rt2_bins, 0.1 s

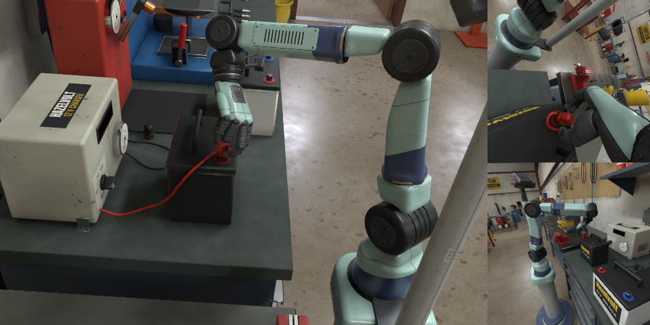R 104 402 214, -17 33 -93, -80 -60 -7, 36, tips 15 21 124, 23 72 125, 7 72 125, -10 40 66, -21 39 59. Camera -771 371 824, 80 -1 -60, 3 -100 6

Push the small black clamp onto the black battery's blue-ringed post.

0 133 129 140 130 128 124 160 128 128 128 128 128 128 128 128 128 128 128 128 128 128 128
